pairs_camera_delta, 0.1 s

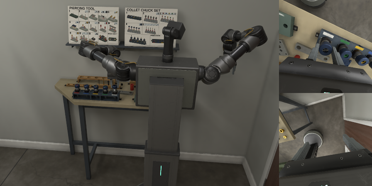R 640 -155 1924, -1 89 46, 100 6 -8, 110. L -199 -54 2072, -2 89 46, -100 2 -8, 40. Base. Camera 1032, 1 -89 -46

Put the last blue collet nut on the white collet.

R: position x=+0 y=+0 z=+0 | L: position x=+0 y=+5 z=+3 rotation rx=+0.1 ry=+0.0 rz=+0.0 grip=-10 | base forward=+0 left=+0 turn_left=+0.0
